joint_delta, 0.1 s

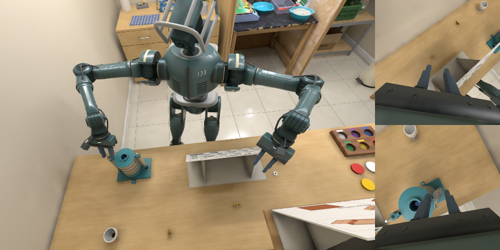R joints 111 71 -113 110 -98 70 40, 485 -354 205, 35 -1 -94, -1 -100 1, 34. L joints 109 74 -91 103 -78 76 -6, 489 329 323, 39 -29 -87, -60 -80 0, 31. Torso joints 414. Base. Camera 775 129 983, -55 -13 -83, -16 99 -6

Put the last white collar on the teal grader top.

R560523480519503531530500 L495490509427528513417511 T499 B500500500
